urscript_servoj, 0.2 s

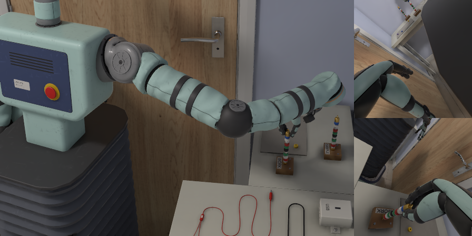R joints -23 73 32 74 153 -117 -61, 242 -608 133, 0 0 -100, 33 94 0, 9, tips 12 28 105, 20 50 106, 5 49 105. L joints -8 -2 -24 144 66 -130 10, 250 60 81, 0 0 -100, -42 91 0, 81, tips 13 10 103, 18 -89 104, 3 -90 105. Torso joints 255. Base. Camera -1061 -901 1102, 74 36 -57, 42 -91 -4
servoj([-0.4044, 1.2687, 0.5508, 1.2968, 2.6623, -2.0499, -1.0613]) # right
rq_move(227) # right
set_thumb([0.012, 0.028, 0.105]) # right
set_index([0.020, 0.050, 0.106]) # right
set_middle([0.005, 0.049, 0.105]) # right
servoj([-0.1431, -0.0311, -0.4209, 2.5087, 1.1603, -2.2693, 0.1777]) # left
rq_move(0) # left
set_thumb([0.013, 0.010, 0.103]) # left
set_index([0.018, -0.089, 0.104]) # left
set_middle([0.003, -0.090, 0.105]) # left
set_torso([0.255])
set_base([0.000, 0.000, 0.0000])

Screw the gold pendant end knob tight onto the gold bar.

servoj([-0.4579, 1.2228, 0.6262, 1.3574, 2.5892, -1.9456, -0.9676]) # right
rq_move(255) # right
set_thumb([0.013, 0.028, 0.105]) # right
set_middle([0.005, 0.044, 0.105]) # right
servoj([-0.1417, -0.0321, -0.4211, 2.5108, 1.1632, -2.2744, 0.1821]) # left
set_base([0.000, 0.000, -0.0001])
